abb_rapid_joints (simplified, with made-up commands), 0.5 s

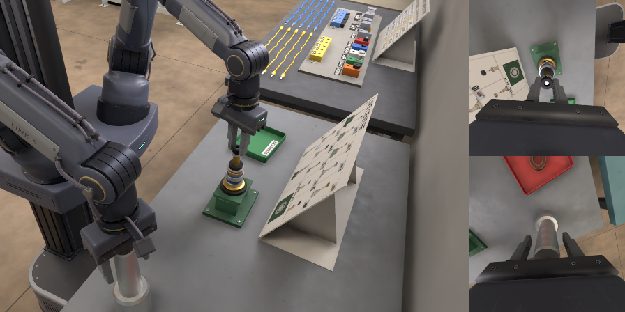R joints 27 19 15 100 -28 60 -157, 431 -357 159, 0 0 -100, -39 -92 0, 64. L joints -53 48 -40 77 11 70 89, 497 3 202, 0 0 -100, -95 31 0, 24. Torso joints 482. Base. Camera 715 -659 747, -25 73 -64, 92 38 8
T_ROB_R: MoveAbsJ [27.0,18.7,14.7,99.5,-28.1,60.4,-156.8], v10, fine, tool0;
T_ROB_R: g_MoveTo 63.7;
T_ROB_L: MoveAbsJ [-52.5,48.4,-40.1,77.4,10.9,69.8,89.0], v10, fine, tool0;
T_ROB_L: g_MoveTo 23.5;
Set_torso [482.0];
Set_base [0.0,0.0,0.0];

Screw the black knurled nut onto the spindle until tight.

T_ROB_R: MoveAbsJ [27.3,19.3,14.5,99.9,-28.5,59.3,-156.6], v20, fine, tool0;
T_ROB_L: MoveAbsJ [-44.6,45.0,-26.0,77.1,0.0,69.3,34.3], v150, fine, tool0;
T_ROB_L: g_MoveTo 0.0;
Set_base [0.1,0.1,0.0];
